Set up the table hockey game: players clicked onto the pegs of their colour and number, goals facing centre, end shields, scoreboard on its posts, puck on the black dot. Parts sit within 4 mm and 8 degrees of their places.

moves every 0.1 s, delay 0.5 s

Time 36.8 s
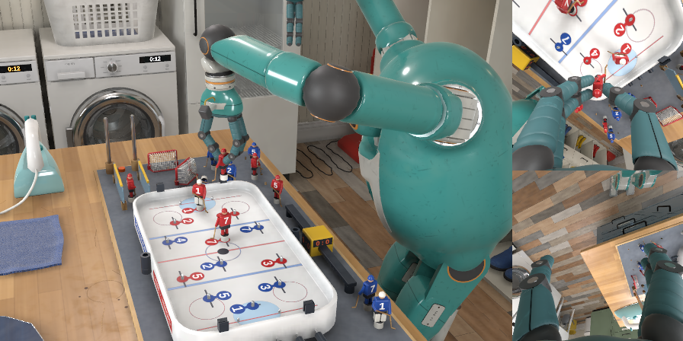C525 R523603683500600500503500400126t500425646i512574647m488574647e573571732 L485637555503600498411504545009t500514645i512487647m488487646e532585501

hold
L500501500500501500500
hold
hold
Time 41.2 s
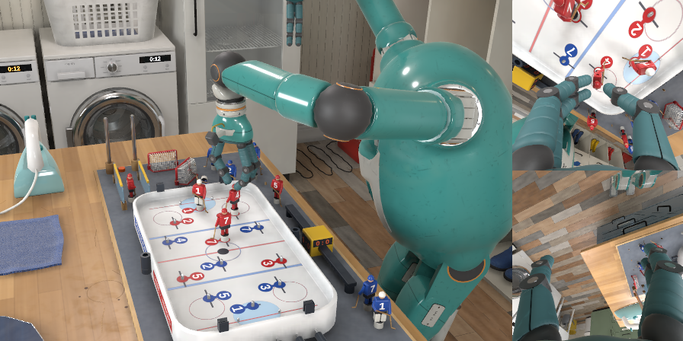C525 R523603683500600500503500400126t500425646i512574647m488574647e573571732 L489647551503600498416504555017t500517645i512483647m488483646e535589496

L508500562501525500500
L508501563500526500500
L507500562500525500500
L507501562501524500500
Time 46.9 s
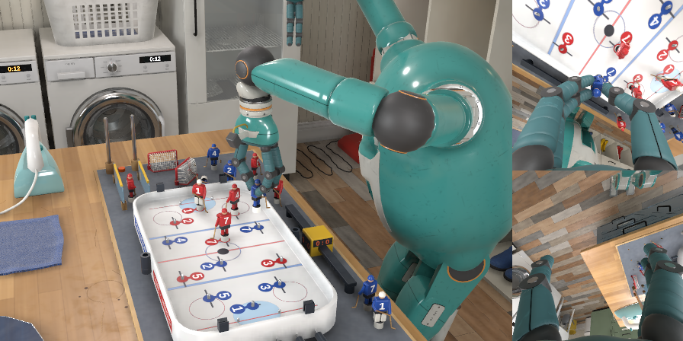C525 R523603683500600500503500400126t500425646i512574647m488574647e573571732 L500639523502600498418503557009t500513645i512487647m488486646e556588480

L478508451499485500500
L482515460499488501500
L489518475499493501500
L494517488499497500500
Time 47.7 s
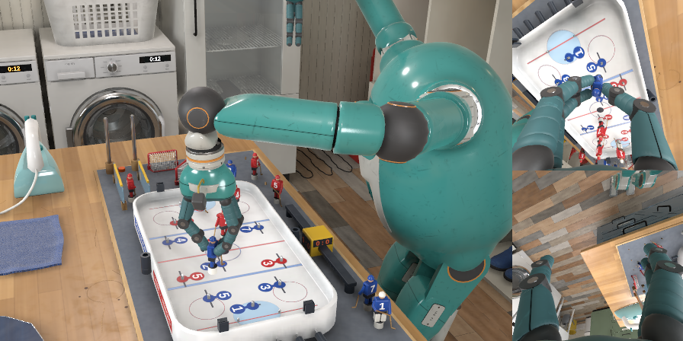C525 R523603683500600500503500400126t500425646i512574647m488574647e573571732 L482643478504600500401504513009t500513645i512487647m488486646e554592480

Lt500491497i500509497
hold
hold
L499501500
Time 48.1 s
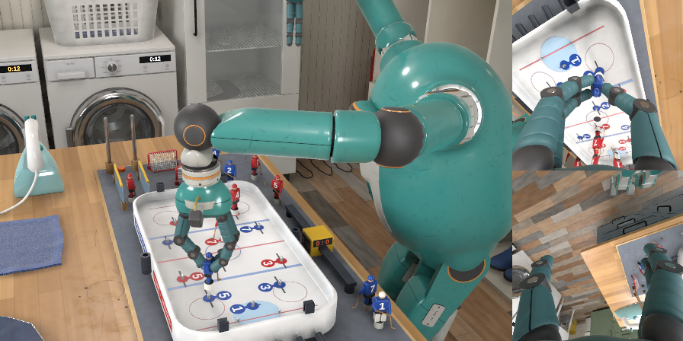C525 R523603683500600500503500400126t500425646i512574647m488574647e573571732 L481648476504600499401504512009t500513645i512487647m488486646e553594480

L499503500500500499500
L499505500499500498500
L499505500499500498500
L499505499
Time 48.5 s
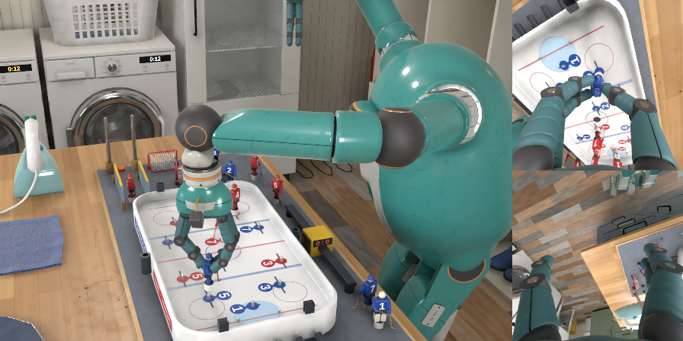C525 R523603683500600500503500400126t500425646i512574647m488574647e573571732 L481648476503600499401503512010t500513645i512488647m488486646e553594480

L499505499
L500505500
L500505500
L500505500
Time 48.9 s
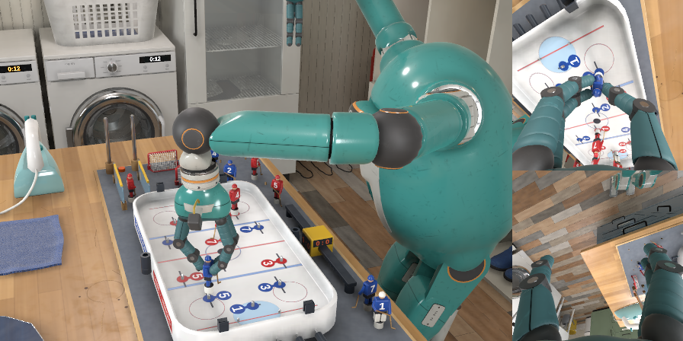C525 R523603683500600500503500400126t500425646i512574647m488574647e573571732 L481650476505600498401505512010t500513646i512488647m488486646e552595480

L500505500
L500505500
L500506500
L500508500
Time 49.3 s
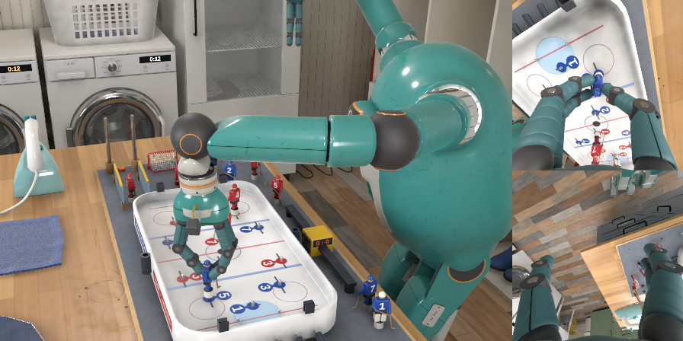C525 R523603683500600500503500400126t500425646i512574647m488574647e573571732 L481652476506600498401506512010t500513646i512488647m488486646e551596480

L499509500
L499500500
Li500510496
hold
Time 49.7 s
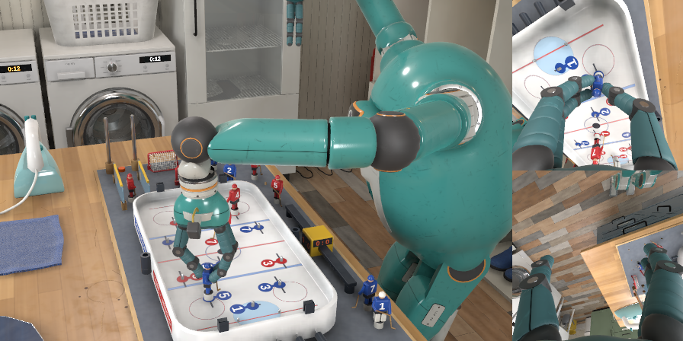C525 R523603683500600500503500400126t500425646i512574647m488574647e573571732 L481653476506600498401506511009t500513645i512488647m488486646e552596480

hold
hold
hold
L500499500
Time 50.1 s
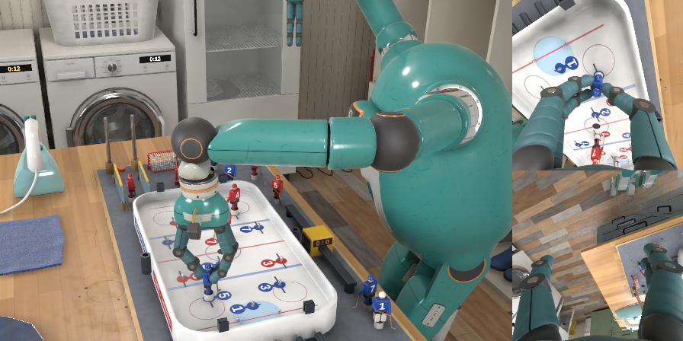C525 R523604683500600500503500400126t500425646i512574647m488574647e573571732 L481653476506600498401506511009t500513645i512487647m488485646e551596480

L500498500
hold
L499498500
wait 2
Lt500495498i500505498m500504499
L500499500t500501500i500501500m500501500
Lt500502500i500499500m500499500
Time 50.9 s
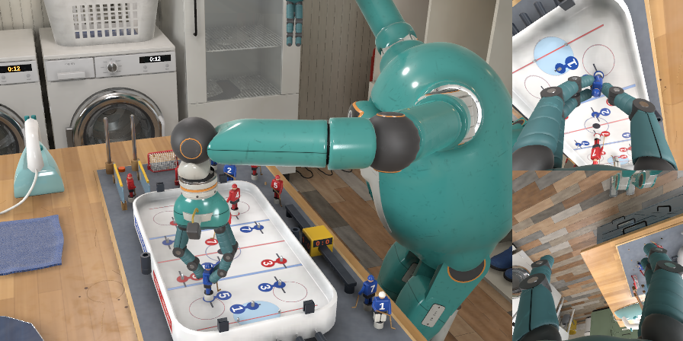C525 R523603683500600500503500400126t500425646i512574647m488574647e573571732 L481653476506600498401506511010t500513645i512487647m488485647e552596480

L500498500t500503500i500497500m500497500
L500491500t500504500i500496500m500496500
L500483501500499499500t500499500i500500499m500500499
L500479504500498499500t500508500i500492500m500493500
L500480511500497500500m500495500
L500485526500492501500i500493500
L501492540500486501500
L502497551499483500500i500499499
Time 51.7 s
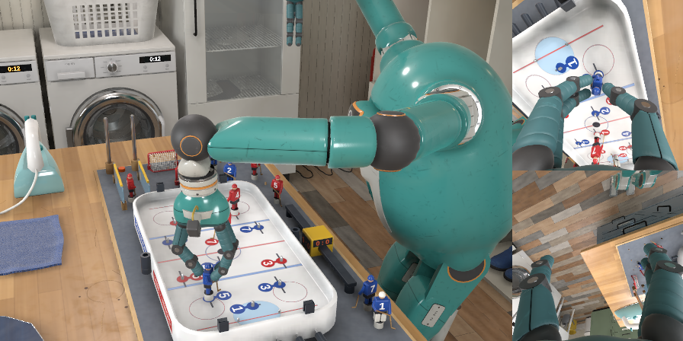C525 R523603683500600500503500400126t500425646i512574647m488574647e573571732 L481651476505600498401506511016t500516646i512484647m488482647e552596480

L502499557500481500500
L501500560500480501500
L501500561500479501500e487494511
L502500560500479500500
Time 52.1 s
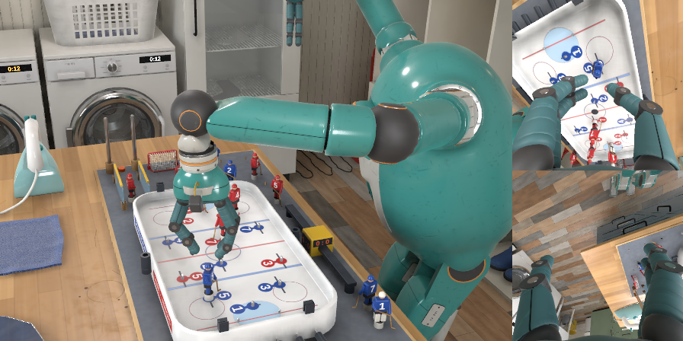C525 R523603683500600500503500400126t500425646i512574647m488574647e573571732 L481643481505600499400505505028t500523646i512478647m488477647e551593481

L502499560501479500500
L502501560501479500500
L501500560500479501500
L501500560500479501500
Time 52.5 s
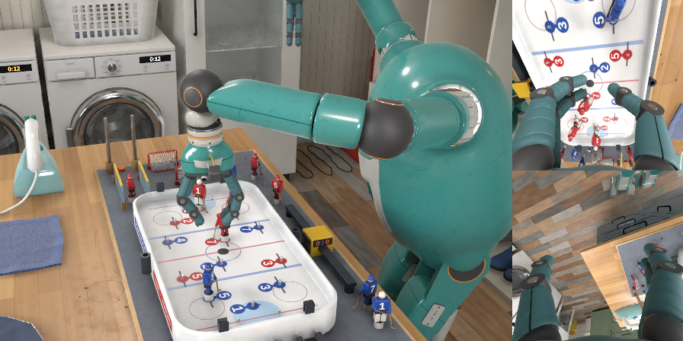C525 R523603683500600500503500400126t500425646i512574647m488574647e573571732 L481642505505600499403504477030t500524646i512477646m488477647e549592483

L502499560501479500500
L502500560501479500500e477493531
L501500560500480500500
L502499560500480500500
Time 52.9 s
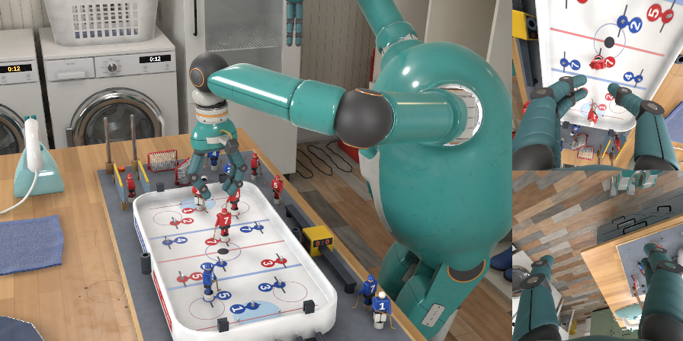C525 R523603683500600500503500400126t500425646i512574647m488574647e573571732 L482642532504600501414504448030t500524646i512477646m488477647e541590490

L502499559501479501500
L502502560501479501500
L502505557501481500500
L501512548501484500500
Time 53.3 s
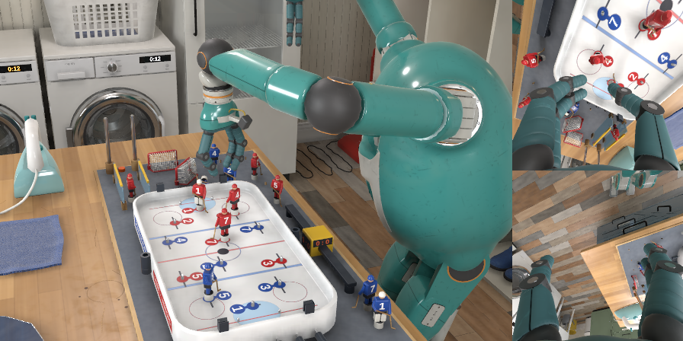C525 R523603683500600500503500400126t500425646i512574647m488574647e573571732 L482642558503600502434503425030t500524646i512477646m488477647e530588502

L501518537501487500500
L501520521501492500500
L501517509500497500500
L500512502500499500500
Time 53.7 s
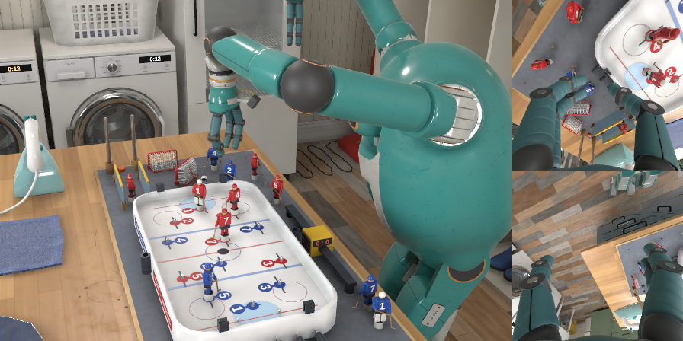C525 R523603683500600500503500400126t500425646i512574647m488574647e573571732 L483642585502600503461503408030t500524646i512477646m488477647e521586520

L499507500
L500504499
hold
L500500500
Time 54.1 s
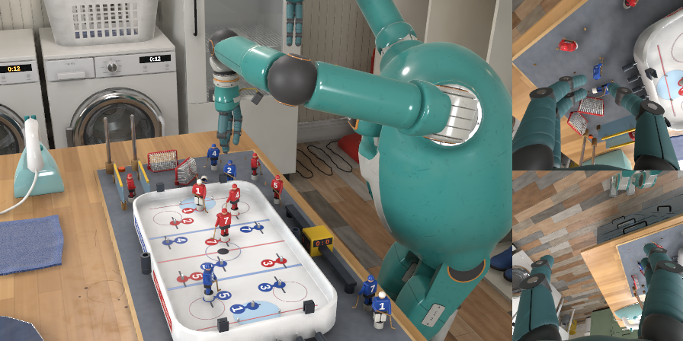C525 R523603683500600500503500400126t500425646i512574647m488574647e573571732 L483649601501600504479504402030t500524646i512477646m488477647e516589533

hold
hold
hold
L502509500t500499500i500501500m500501500
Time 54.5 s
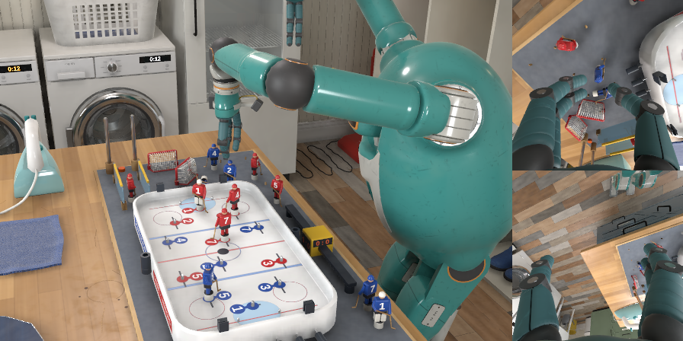C525 R523603683500600500503500400126t500425646i512574647m488574647e573571732 L483653602501600504480504402030t500524646i512477646m488477647e516591534

L503518500500499500500t500498500i500503500m500503500
L502522500t500496499i500502500m500504499
L500519500t500496500i500503500m500504500
L500514500t500495500i500505500m500506500
L500508500t500496500
L500504501t500495500i500505500m500506500
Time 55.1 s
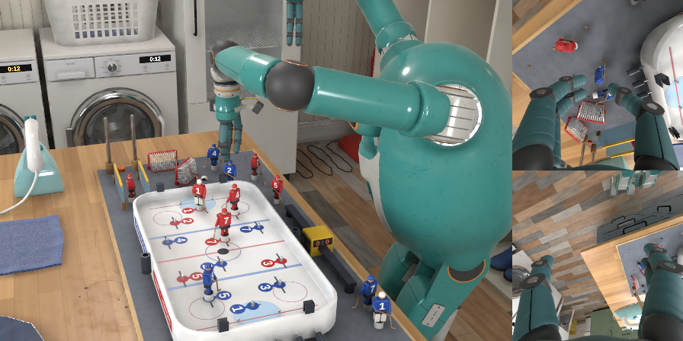C525 R523603683500600500503500400126t500425646i512574647m488574647e573571732 L484655602502600504480504402030t500523646i512477646m488477647e516591533

Lt500495500i500505500m500506500
L500500500t500495500i500505500m500506500
Lt500495500i500505500m500506500
Lt500499500i500501500m500502499
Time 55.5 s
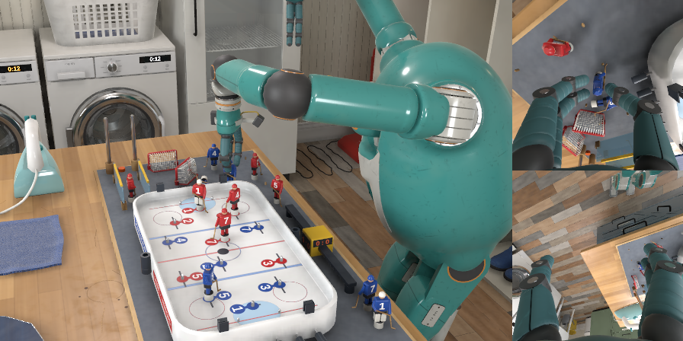C525 R523603683500600500503500400126t500425646i512574647m488574647e573571732 L484663602502600504481504402020t500519645i512481646m488482647e515595533

Lt500495498i500503499m500504498
Lt500491496i500505498m500507497
Lt500489495i500507497m500509496
L500498500
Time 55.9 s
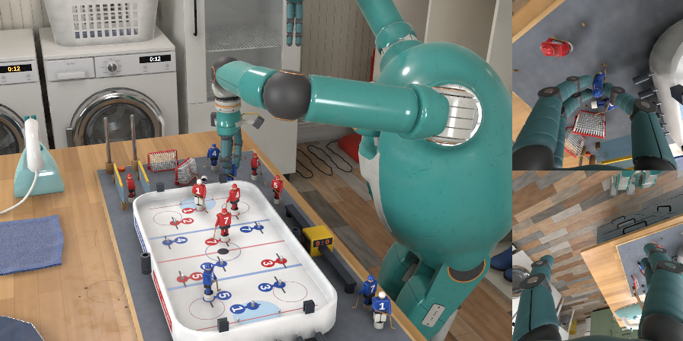C525 R523603683500600500503500400126t500425646i512574647m488574647e573571732 L484663602501600504481504402011t500515646i512486647m488487648e515596533

L500490500i500508497m500509497
L500479500t500490496m500509497
L500465500
L500453499
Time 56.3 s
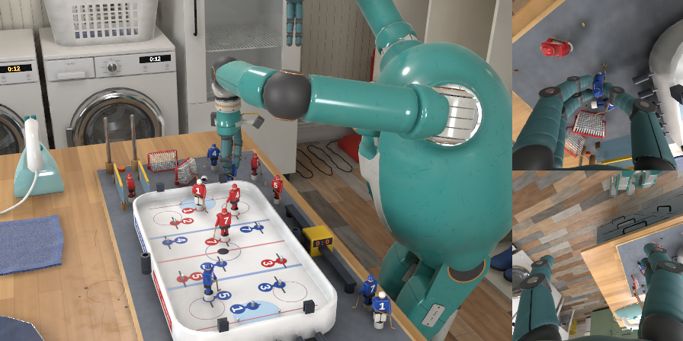C525 R523603683500600500503500400126t500425646i512574647m488574647e573571732 L484663602501600504481504402010t500514646i512486647m488487647e515596533

L499447493500502500500
L499450485500507500500
L499461469500514500500
L500475454499521500500
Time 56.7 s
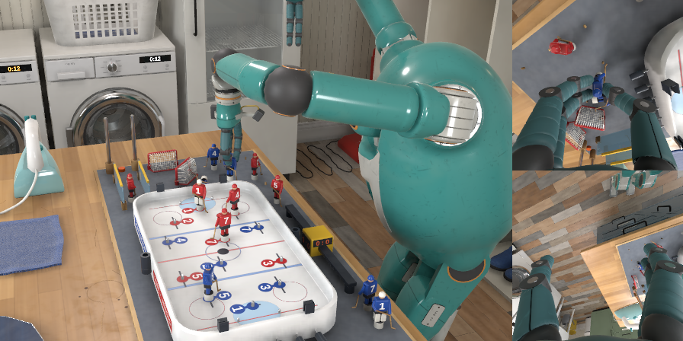C525 R523603683500600500503500400126t500425646i512574647m488574647e573571732 L484657602501600504481504402009t500514645i512487647m488488647e515594533

L500488444499525500500
L500496439500528500500
L500501439500528500500e521504456
L500501438499529500500
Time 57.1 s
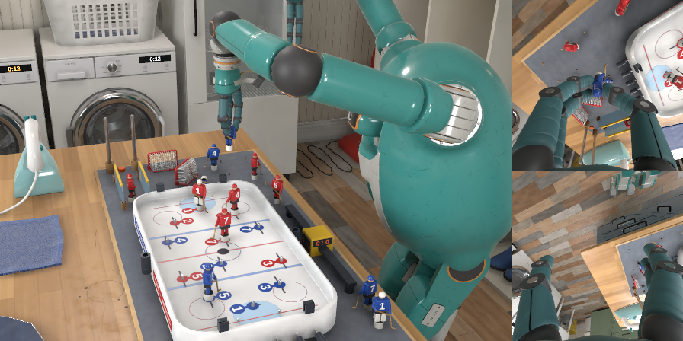C525 R523603683500600500503500400126t500425646i512574647m488574647e573571732 L484635597501600504473504404009t500514645i512486647m488488647e518584531

L500500438499529500500
L499500438500529500500
L500500438500529500500
L500501439499528499500
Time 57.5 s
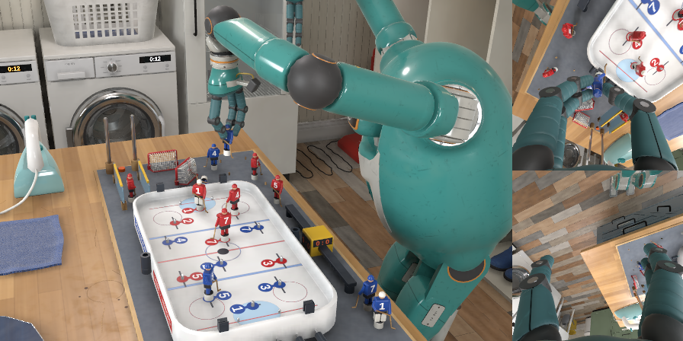C525 R523603683500600500503500400126t500425646i512574647m488574647e573571732 L484630573502600503439504421009t500514645i512487647m488488647e525583514

L500500439499529499500
L500501440500529499500
L500507441500527500500
L500516445500525500500e520506484
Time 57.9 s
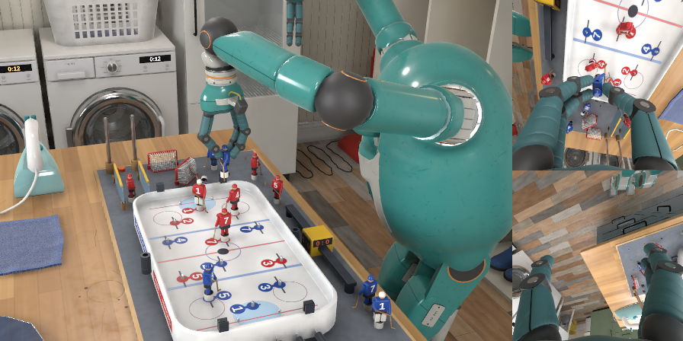C525 R523603683500600500503500400126t500425646i512574647m488574647e573571732 L484630545503600502411503454009t500514645i512487647m488488647e535586497

L500526460500519500500e513506489
L500533475500513500500
L500530489
L500522496500502500500
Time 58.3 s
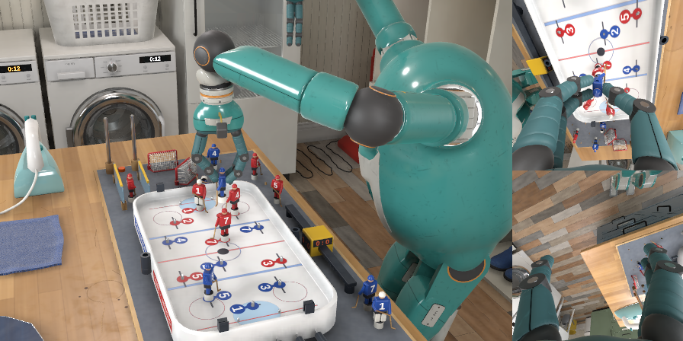C525 R523603683500600500503500400126t500425646i512574647m488574647e573571732 L484631518504600500400504495009t500514645i512487647m488488647e546588486

L500513500
L500508500
L500504501
hold
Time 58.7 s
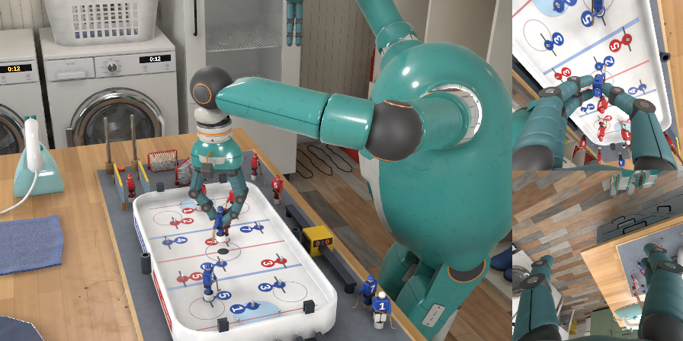C525 R523603683500600500503500400126t500425646i512574647m488574647e573571732 L485643503504600500402504519009t500514645i512487647m488488647e552592481

hold
hold
hold
L500501500
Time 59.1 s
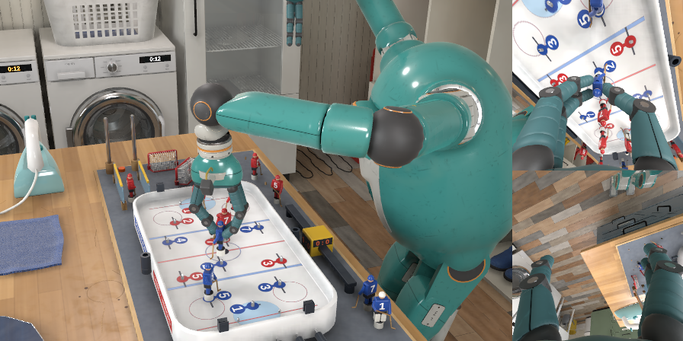C525 R523603683500600500503500400126t500425646i512574647m488574647e573571732 L485648502504600500402504520009t500514645i512487647m488488647e553594480

L500503499
L500506499
L501506499
L501506500
L500505500499500500500
L500505500
L500506500
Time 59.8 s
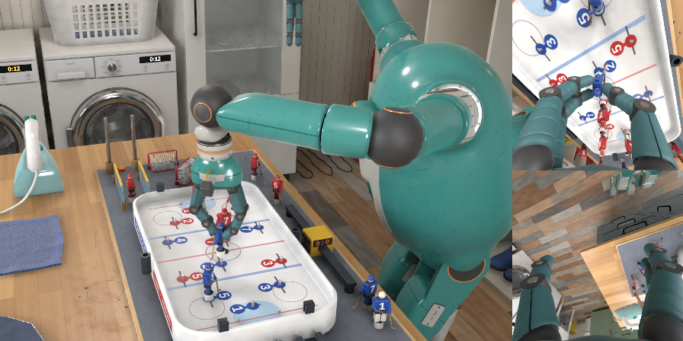C525 R523603683500600500503500400126t500425646i512574647m488574647e573571732 L485649502504600500402504520009t500514645i512487647m488488647e553594480

L500506500
L500506500
L500507500
L500509500
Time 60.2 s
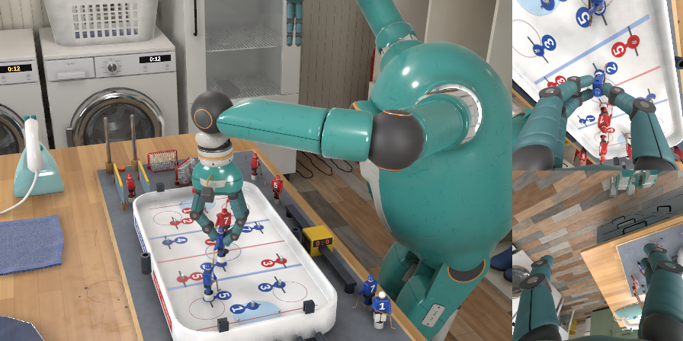C525 R523603683500600500503500400126t500425646i512574647m488574647e573571732 L485652502504600499402504520009t500514645i512487647m488488647e553595480

L500510499
L500500499
hold
hold
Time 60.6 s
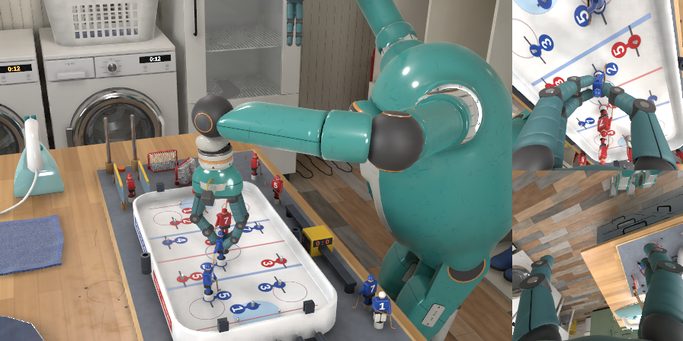C525 R523603683500600500503500400126t500425646i512574647m488574647e573571732 L485653502504600499402504520009t500513645i512487646m488488647e553596480

hold
hold
hold
L500499500
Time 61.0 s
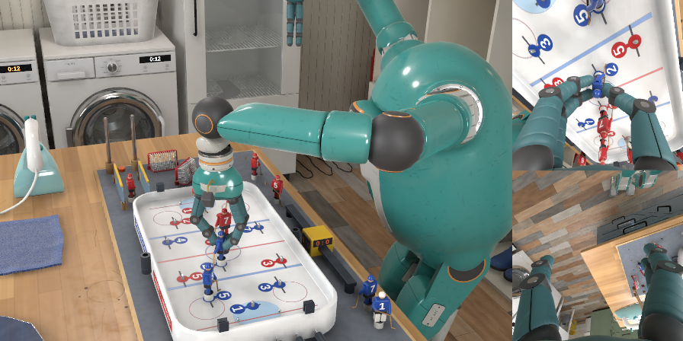C525 R523604683500600500503500400126t500425646i512574647m488574647e573571732 L485654502504600499402504520009t500513645i512486646m488488647e553596480

L500497500
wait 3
Lt500495498i500504498m500505498
L500499500t500499500i500500499m500500499
Lt500501500i500498500m500498500
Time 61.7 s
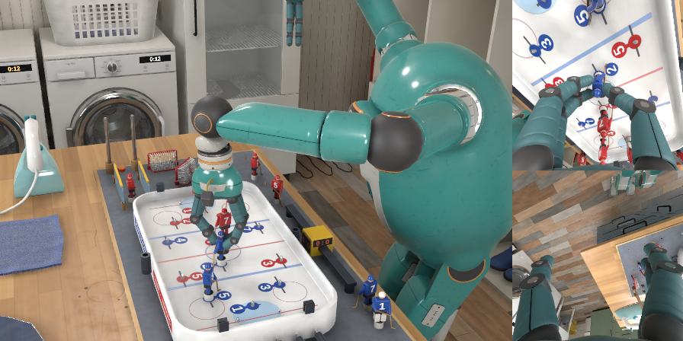C525 R523603683500600500503500400126t500425646i512574647m488574647e573571732 L485653502504600499402505520009t500513645i512486647m488488647e553596480

L500497500t500503500i500497500m500497500
L500490500t500504499i500496500m500496500
L500481501t500500499i500501500m500501500
L500475504501499500500t500507500i500493500m500492500
L498474512502498500500t500510500i500491500m500490499
L495481529504496500500
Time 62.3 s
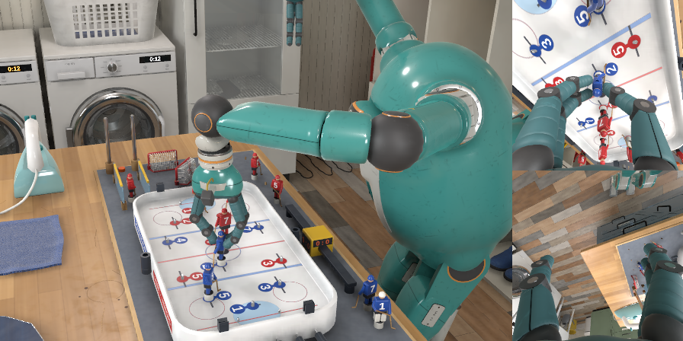C525 R523603683500600500503500400126t500425646i512574647m488574647e573571732 L485653502504600499402504520013t500515646i512485647m488486647e553596480

L492488545506493500500t500506500
L490495556507491500500i500498500
L490498560508490500500
L490500562509490500500e478500518
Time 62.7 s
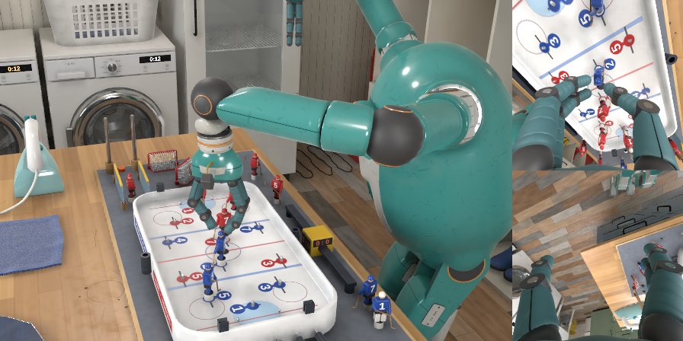C525 R523603683500600500503500400126t500425646i512574647m488574647e573571732 L485644503504600500402504519021t500519645i512481647m488482647e553594480

L489499562509490500500
L489500562509490499500
L490500562509491499500
L490500561509491499500
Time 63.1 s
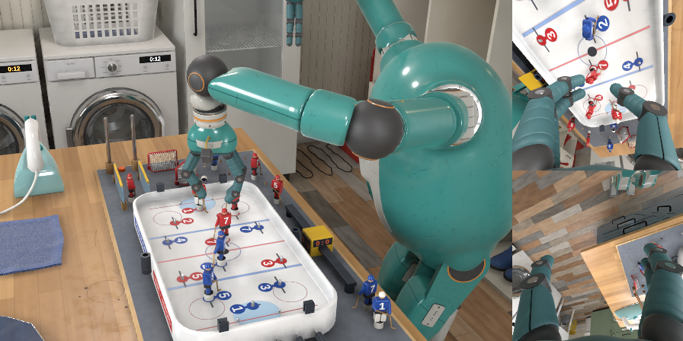C525 R523603683500600500503500400126t500425646i512574647m488574647e573571732 L481640524503600509400502508036t500527645i512474647m488474646e546593485

L489500561509490499500
L489500561509490498500
L490502560509491498500
L491510557508492498500
